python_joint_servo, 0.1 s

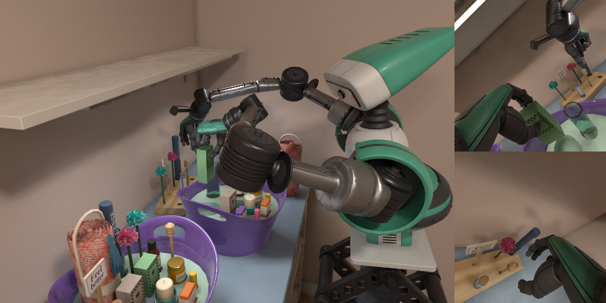R joints 124 26 -125 67 84 -72 81, 677 -235 224, 0 -1 -100, 76 -65 0, 48, tips 15 15 125, 24 78 126, 6 78 126, -10 40 66, -22 39 60. L joints 121 34 -95 118 57 -78 84, 508 8 305, 32 -3 -95, -94 9 -32, 30, tips 15 -24 124, 24 -68 125, 6 -68 125, -11 -42 56, -22 -42 51. Torso joints 250. Base. Camera 136 889 684, 30 -88 -37, -95 -32 -2
right.servo_j([2.158, 0.450, -2.177, 1.174, 1.462, -1.250, 1.411])
right.gripper.move(0.048)
right.move_thumb(0.015, 0.015, 0.125)
right.move_index(0.024, 0.078, 0.126)
right.move_middle(0.006, 0.078, 0.126)
right.move_ring(-0.010, 0.040, 0.066)
right.move_little(-0.022, 0.039, 0.060)
left.servo_j([2.121, 0.598, -1.658, 2.061, 0.995, -1.369, 1.467])
left.gripper.move(0.030)
left.move_thumb(0.015, -0.024, 0.124)
left.move_index(0.024, -0.068, 0.125)
left.move_middle(0.006, -0.068, 0.125)
left.move_ring(-0.011, -0.042, 0.056)
left.move_little(-0.022, -0.042, 0.051)
torso.move(0.250)
base.move(0.000, 0.000, 0.000)

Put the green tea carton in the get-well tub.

right.servo_j([2.157, 0.451, -2.177, 1.174, 1.461, -1.249, 1.411])
right.move_index(0.024, 0.077, 0.126)
right.move_little(-0.021, 0.039, 0.060)
left.servo_j([2.139, 0.535, -1.610, 2.159, 1.040, -1.481, 1.573])
left.gripper.move(0.015)
left.move_thumb(0.016, -0.034, 0.122)
left.move_index(0.023, -0.065, 0.125)
left.move_middle(0.006, -0.064, 0.123)
left.move_ring(-0.011, -0.043, 0.056)
left.move_little(-0.021, -0.042, 0.051)
